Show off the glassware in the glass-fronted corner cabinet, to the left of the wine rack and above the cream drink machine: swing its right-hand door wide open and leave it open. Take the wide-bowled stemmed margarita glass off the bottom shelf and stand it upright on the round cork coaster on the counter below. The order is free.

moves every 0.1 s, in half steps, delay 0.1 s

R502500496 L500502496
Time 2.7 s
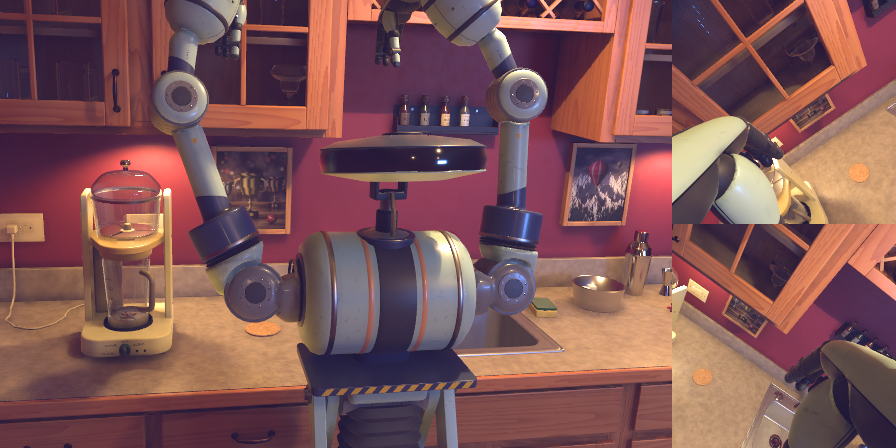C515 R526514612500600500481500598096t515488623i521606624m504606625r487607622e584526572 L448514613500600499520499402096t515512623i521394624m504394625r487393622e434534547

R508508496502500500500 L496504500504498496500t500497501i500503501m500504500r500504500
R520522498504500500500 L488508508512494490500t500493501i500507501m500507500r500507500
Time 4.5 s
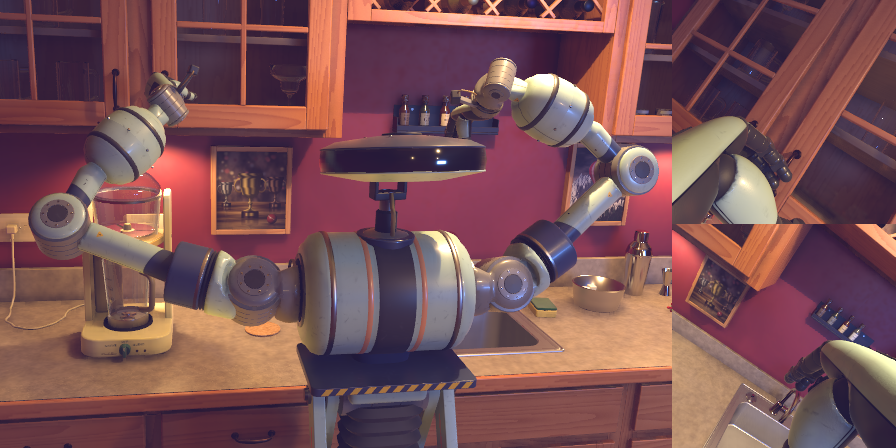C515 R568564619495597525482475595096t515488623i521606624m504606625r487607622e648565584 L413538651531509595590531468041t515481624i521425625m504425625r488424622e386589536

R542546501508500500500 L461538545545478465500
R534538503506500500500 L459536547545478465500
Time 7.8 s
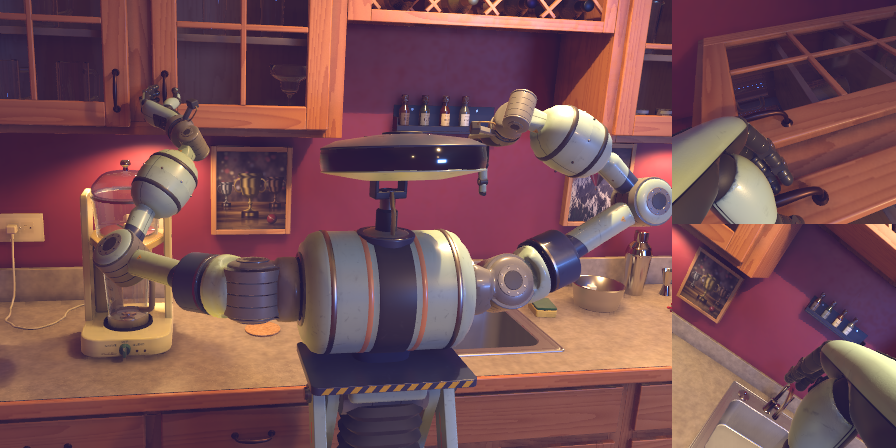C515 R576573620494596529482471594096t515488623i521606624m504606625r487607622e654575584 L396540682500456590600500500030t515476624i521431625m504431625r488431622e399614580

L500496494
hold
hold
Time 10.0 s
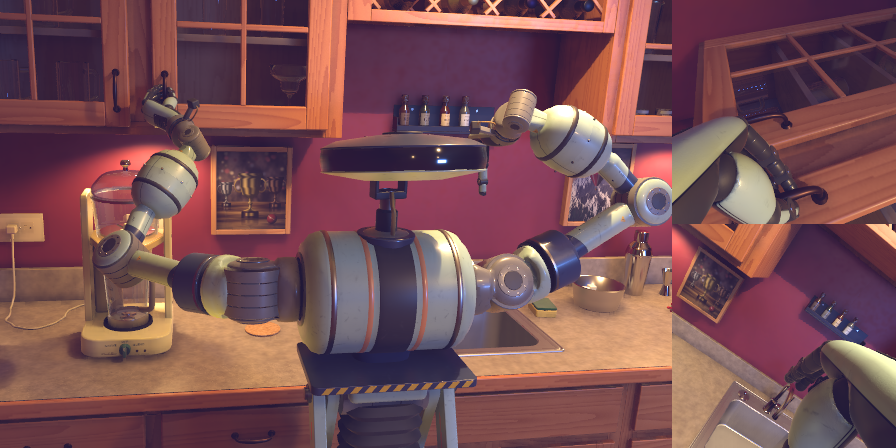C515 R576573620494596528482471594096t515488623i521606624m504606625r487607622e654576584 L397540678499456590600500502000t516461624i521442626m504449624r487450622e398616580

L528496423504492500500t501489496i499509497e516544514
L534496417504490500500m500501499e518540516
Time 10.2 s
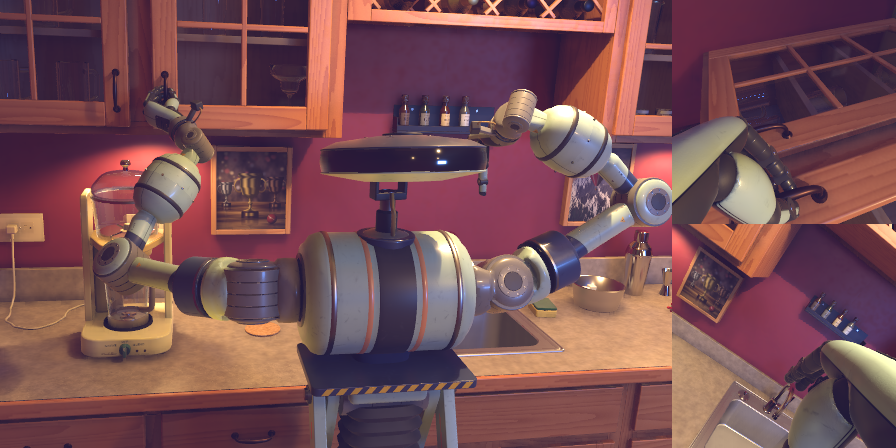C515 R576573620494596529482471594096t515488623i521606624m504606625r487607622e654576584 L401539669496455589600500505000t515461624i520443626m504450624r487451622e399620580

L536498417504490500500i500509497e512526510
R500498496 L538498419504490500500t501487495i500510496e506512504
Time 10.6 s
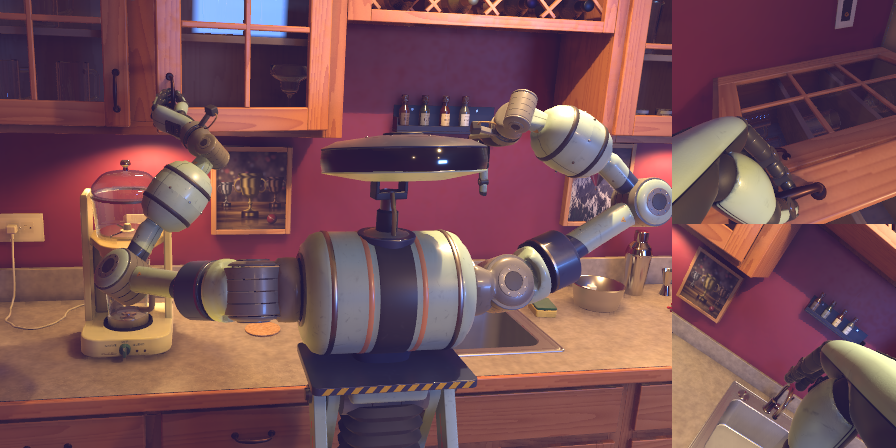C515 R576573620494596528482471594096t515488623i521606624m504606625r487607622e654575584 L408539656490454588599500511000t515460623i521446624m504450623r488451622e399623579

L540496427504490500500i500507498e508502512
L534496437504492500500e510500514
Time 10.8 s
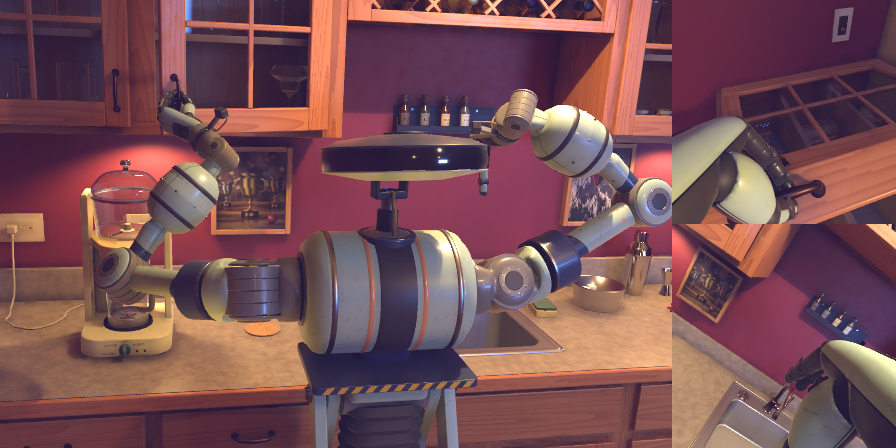C515 R576573620494596528482471594096t515488623i521606624m504606625r487607622e654576584 L413540649488453587599500514000t515459623i521447625m505451623r488451622e399623580

L525496451504494500500e512498514
L511496466502496500500
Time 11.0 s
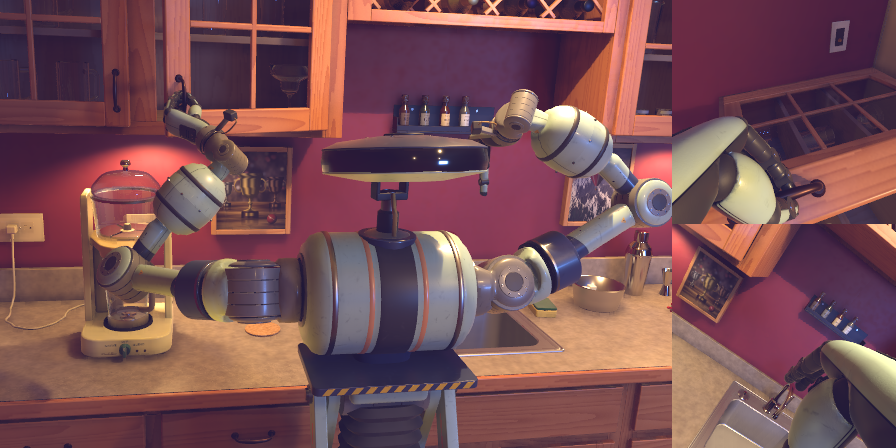C515 R576573620494596528482471594096t515488623i521606624m504606625r487607622e654576584 L417540644486452587599500516000t516460623i521447625m505451623r488451622e400623581

hold
Lt502486495i499505498
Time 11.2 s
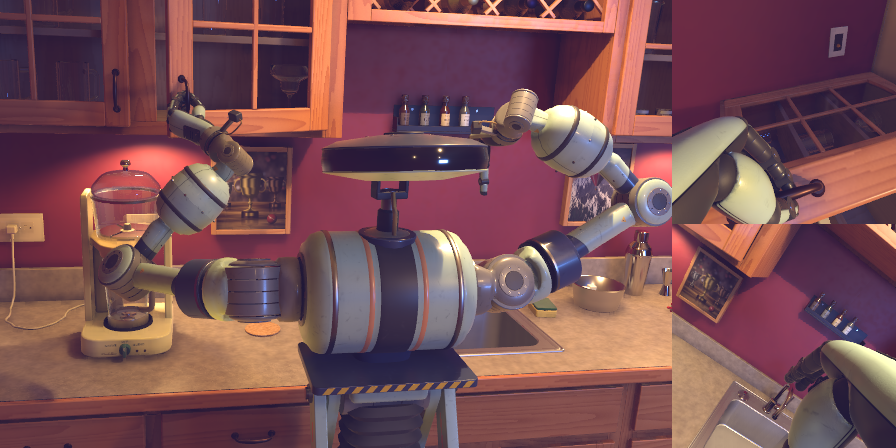C515 R576573620494596528482471594096t515488623i521606624m504606625r487607622e654575584 L418540643485452587599500517000t516460624i521447625m505451623r488451622e400622581

hold
L496500492500500500500t502484494
hold
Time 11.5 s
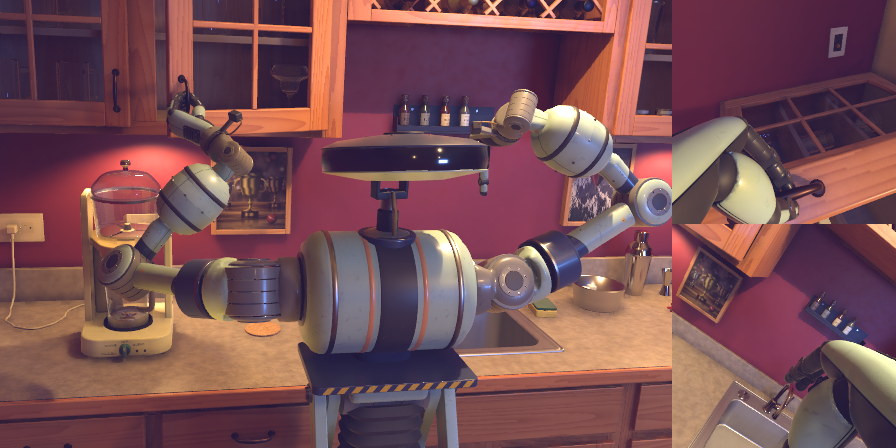C515 R576573620494596528482471594096t515488623i521606624m504606625r487607622e654576584 L418540643485452587599501517000t516459623i521447625m505451623r488451622e400622581

hold
L494498492t501485494i500506497
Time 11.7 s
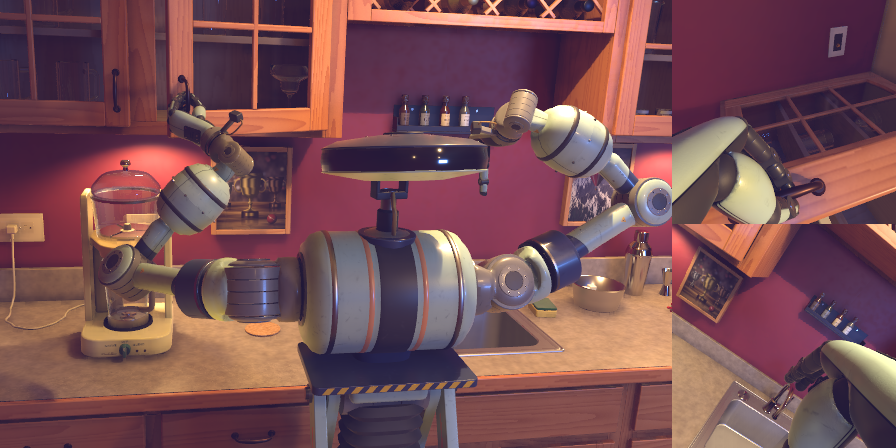C515 R576573620494596528482471594096t515488623i521606624m504606625r487607622e654576584 L418540643485452587599501517000t516459623i521447624m505451623r488451622e400622581

Lt501487495i500505498
Lt500495498i500502499
Lt500501500i499500500m500499500
Li500499500r500499500
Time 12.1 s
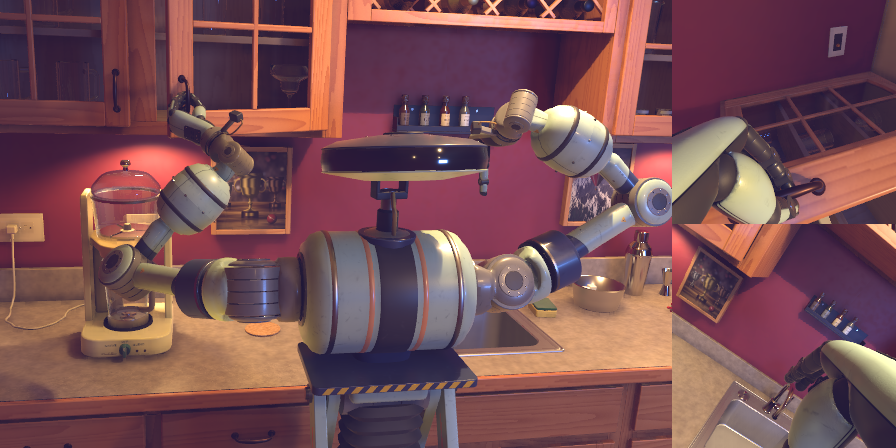C515 R576573620494596528482471594096t515488623i521606624m504606625r487607622e654576584 L418540643485452587599501517000t516461624i521447625m505451623r488451622e400622581

Lt500500499m500498500r500498500
Lt500499499i500498500
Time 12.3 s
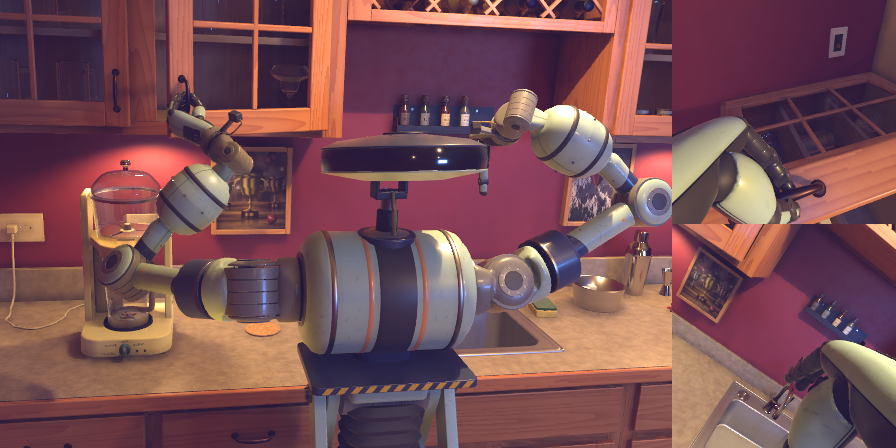C515 R576573620494596529482471594096t515488623i521606624m504606625r487607622e654576584 L417540643485452587599500517001t516464624i521446625m505450623r488450622e400622581

Lt500499499i500497500m500497500r500497500
Lt500503500i500494501m500492501r500493500
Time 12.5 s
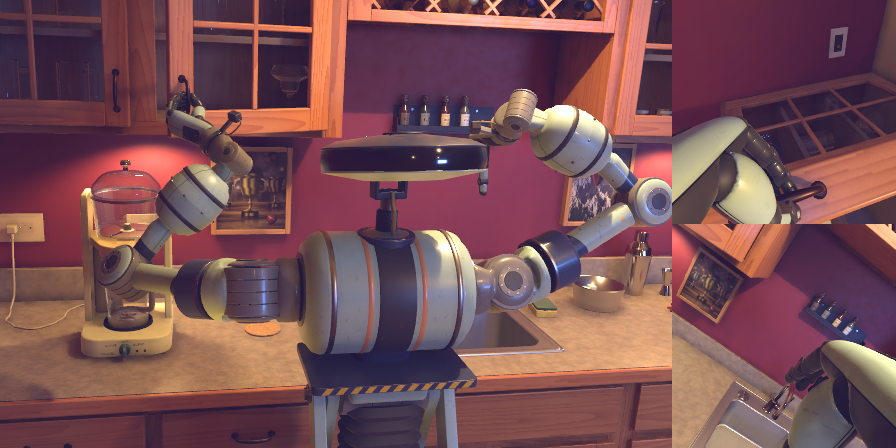C515 R576573620494596529482471594096t515488623i521606624m504606625r487607622e654576584 L417540643485452587599500517002t516464624i521445624m505449623r488449622e400622581

Lt500509500i500490501m500487502r499488500
Lt500514500i500488501m500485502r500484500
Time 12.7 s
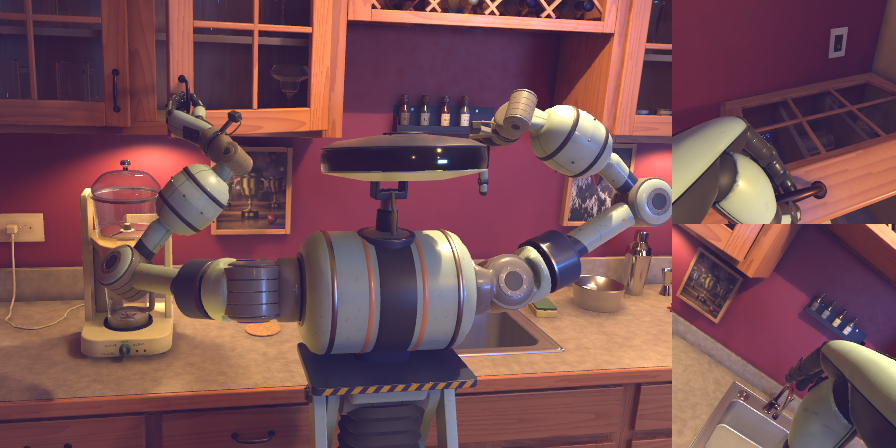C515 R576573620494596529482471594096t515488623i521606624m504606625r487607622e654576584 L417540643485452587599500517008t515466624i521441625m505444624r488446622e400622581

Lt500510500i500491500m499489501r500483499
Lt500504500m499494500r501490500
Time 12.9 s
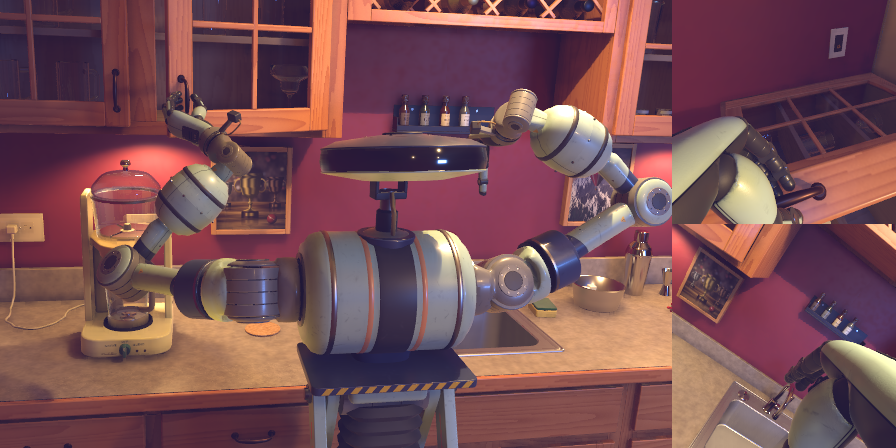C515 R576573620494596529482471594096t515488623i521606624m504606625r487607622e654576584 L417540643485452587599500517029t515476624i521432626m505433625r487433621e400622581

Lr500497500
Lm500499500
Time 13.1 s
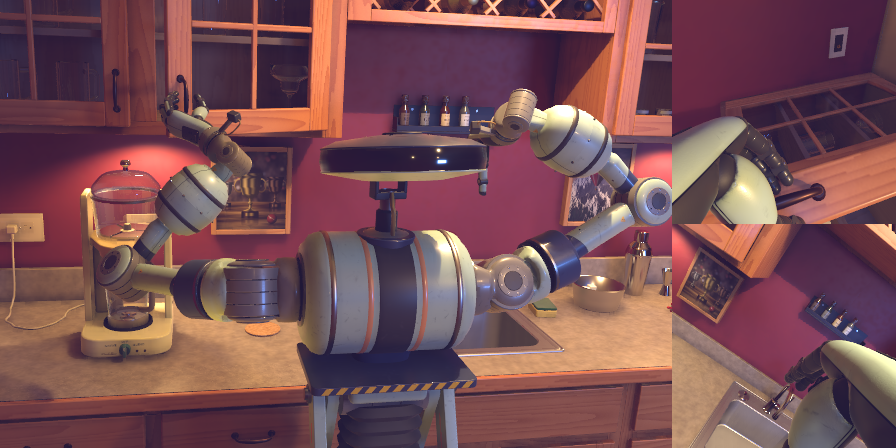C515 R576573620494596529482471594096t515488623i521606624m504606625r487607622e654576584 L417540643485452587599501517031t516477624i521431625m504431625r488429621e400622581

hold
L502504490506496500500
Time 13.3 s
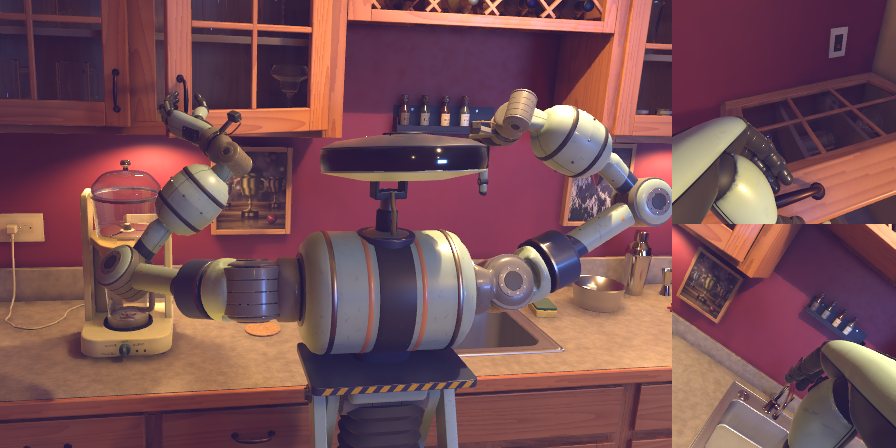C515 R576573620494596529482471594096t515488623i521606624m504606625r487607622e654576584 L417540643485452587599501517031t516476624i521430625m504431625r487429621e400622581

L504510486512492502500
L510518484514490502500
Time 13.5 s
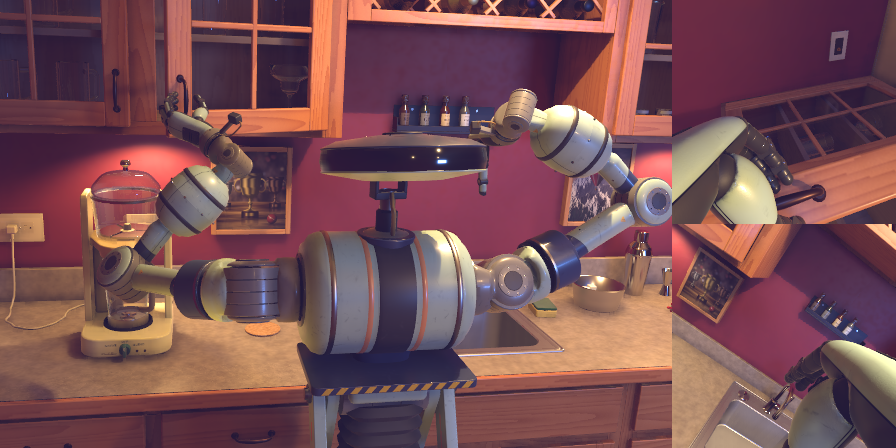C515 R576573620494596529482471594096t515488623i521606624m504606625r487607622e654576584 L417541642483449584598500520031t516476624i521430625m504431625r487430621e400624581

L512522482516488504500e520538512
L514526482516488504500e526550517
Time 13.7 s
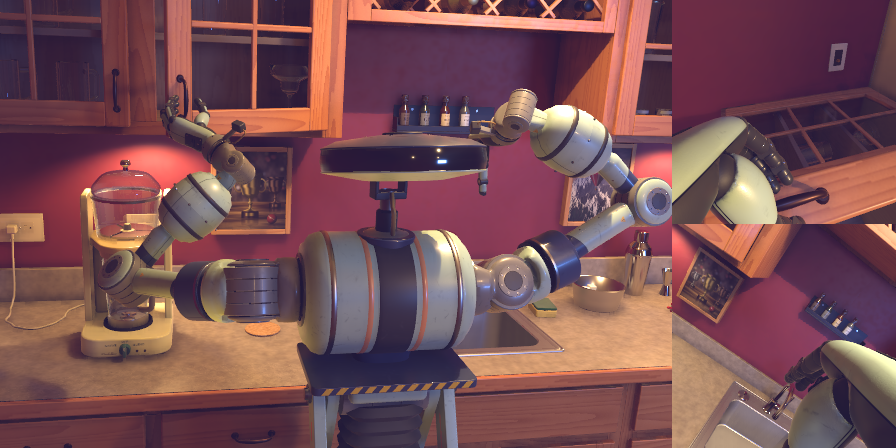C515 R576573620494596529482471594096t515488623i521606624m504606625r487607622e654575584 L418543640480444581597501524031t516476624i521430625m504431625r487430621e401627582

L516532486516488504500e534560519
L518544496516490502500e538572517
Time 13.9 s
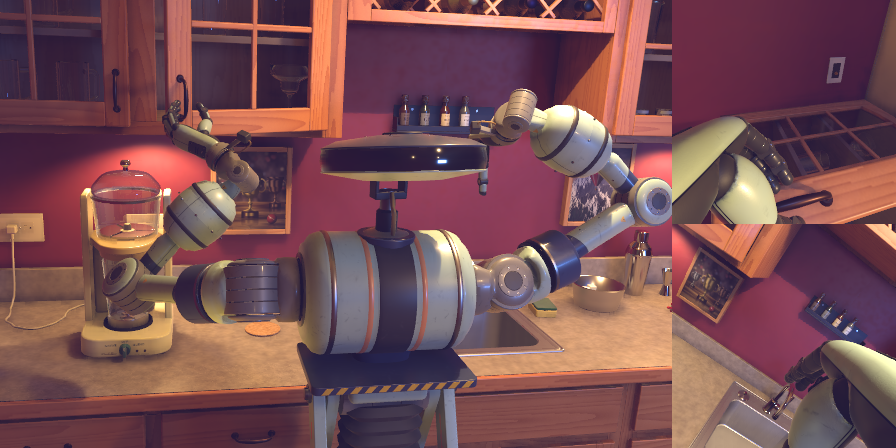C515 R576573620494596529482471594096t515488623i521606624m504606625r487607622e654576584 L420547639478440577596501528031t516476624i521430625m504431625r487430621e404633583

L522558507514492502500
L524578519512496504500
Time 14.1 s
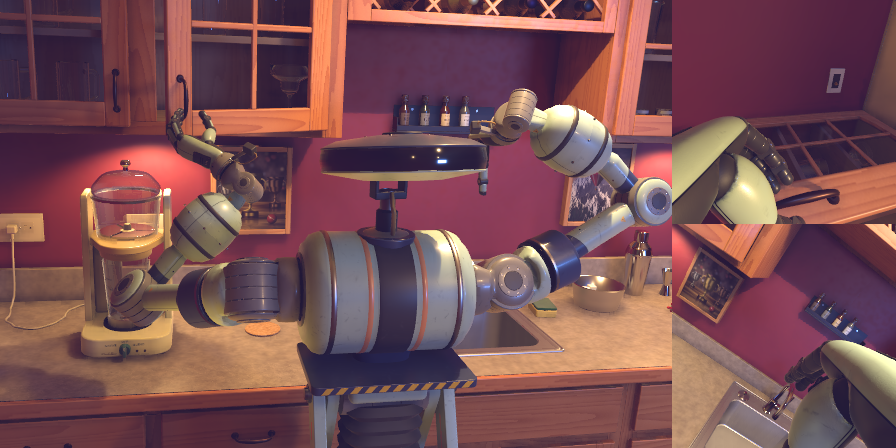C515 R576573620494596529482471594096t515488623i521606624m504606625r487607622e654575584 L422552640476436573595500531031t516476624i521430625m504431625r487430621e407639583

L525588529512498504500e526562491
L521578551512496504500e532546505
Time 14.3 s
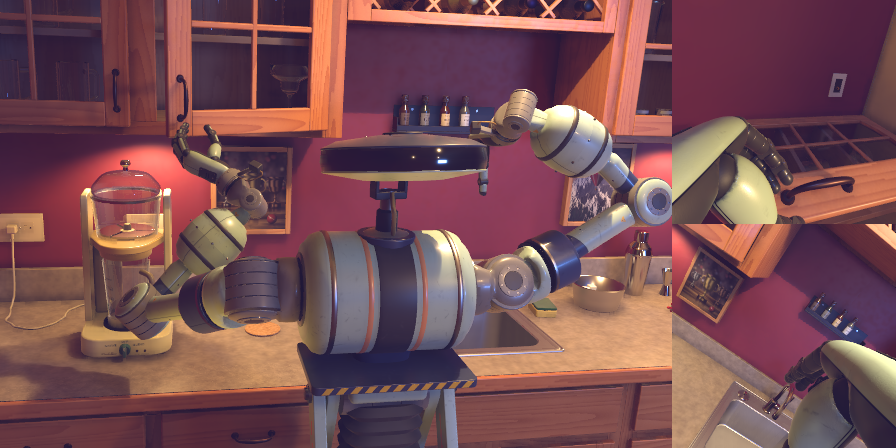C515 R576573620494596529482471594096t515488623i521606624m504606625r487607622e654576584 L425564644477432569595500532031t516476624i521430625m504431625r487430621e409646582

L514558574510494502500e539528525
L504532594506494502500e545506543
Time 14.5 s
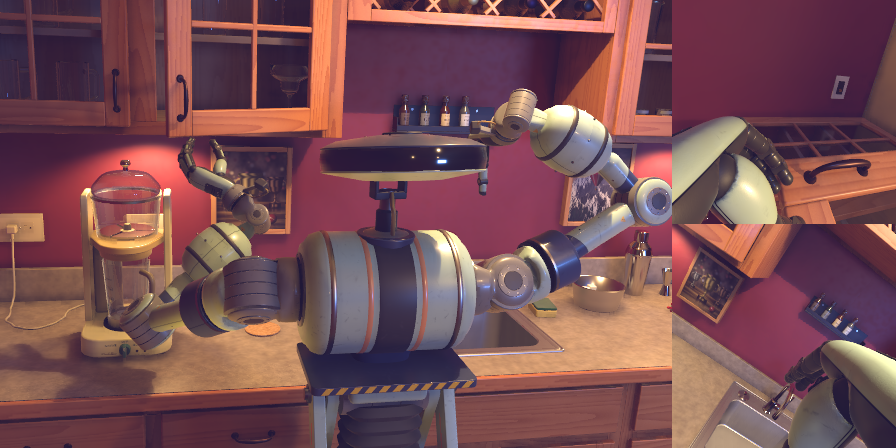C515 R576572620494596529482471594096t515488623i521606624m504606625r487607622e654575584 L426568650476429567594500534031t516476624i521430625m504431625r487430621e412649583

L498512604502494502500
L494496588e561498555
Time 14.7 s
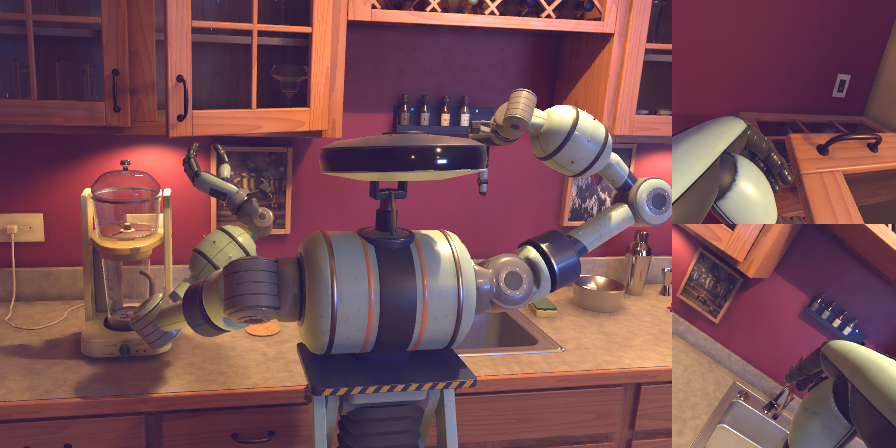C515 R576573620494596529482471594096t515488623i521606624m504606625r487607622e654575584 L425570661475428565593500536031t516476624i521430625m504431625r487430621e416648588

L494492566500498500500e581522550
L497490552502498500500e607542549
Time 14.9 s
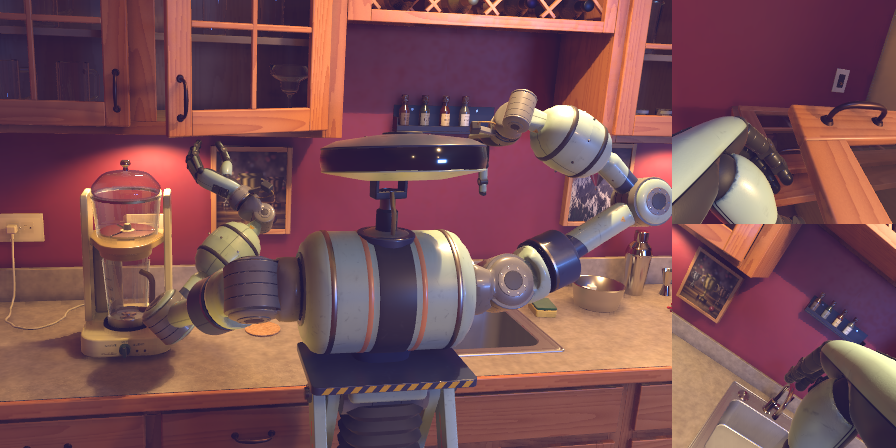C515 R576573620494596529482471594096t515488623i521606624m504606625r487607622e654575584 L425569669474428565593500537031t516476624i521430625m504431625r487430621e423650593

L501486550e629540551
L511462546498504498500e597496552
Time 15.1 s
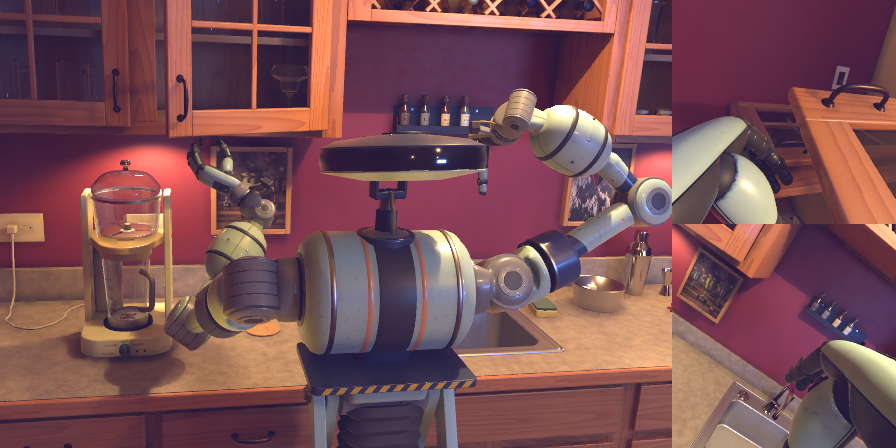C515 R576573620494596529482471594096t515488623i521606624m504606625r487607622e654576584 L425568676474428564593500538031t516476624i521430625m504431625r487430621e436655597

L523436541498508498500
L540428513500510500500
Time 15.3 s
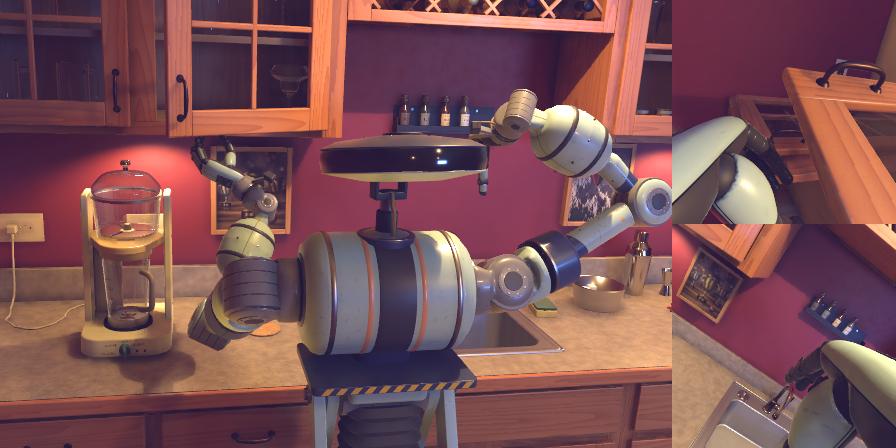C515 R576573620494596529482471594096t515488623i521606624m504606625r487607622e654575584 L427562680475428565594500535031t516476624i521430625m504431625r487430621e442652602

L554448485500512500500
L567470466500510500500
